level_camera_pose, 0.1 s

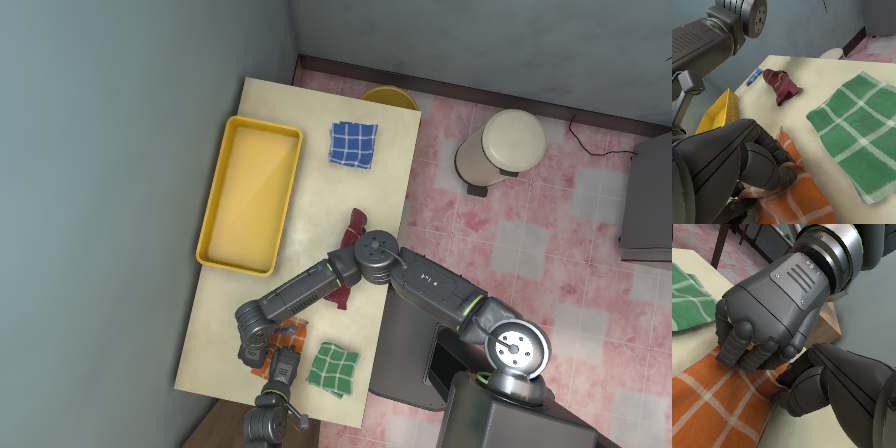R -184 966 -240, 0 100 0, -26 0 -96, 0, tips 13 30 104, 18 41 105, 7 41 105, -11 38 102, -23 40 92. L -107 965 -261, 0 100 0, -27 0 -96, 0, tips 11 -31 105, 18 -41 105, 4 -41 106, -10 -38 102, -23 -40 92. Base. Camera 995, 0 100 8, 100 0 0
R454741190500600500474500404000t500500500i500500500m500500500r500500500l500500500 L473741185500600500473500404000t500500500i500500500m500500500r500500500l500500500 B500500500

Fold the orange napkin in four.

R454740189500600499474499404000t503530485i497484492m497493496l500501500 L473740184500600499473499404000t505468484i498517492m500510494l500499500
